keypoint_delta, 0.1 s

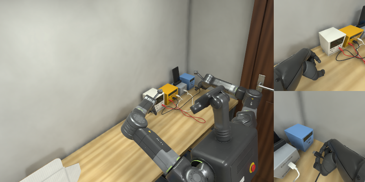R 397 966 1571, -43 85 30, 57 0 82, 4, tips 22 32 106, 18 58 108, 7 45 63, -10 43 56, -22 42 51. L 39 918 1239, 39 89 23, 59 -5 -80, 15, tips 15 -26 125, 15 -68 126, 6 -43 74, -10 -41 66, -22 -39 60. Base. Camera 1012, -4 52 86, 100 7 0

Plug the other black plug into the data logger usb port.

R500508528518504515517504505t499508496i502486492m500500500r499500500l501499501 L500500500503500496497500504t500500500i500500500m500500500r500500500l500500500
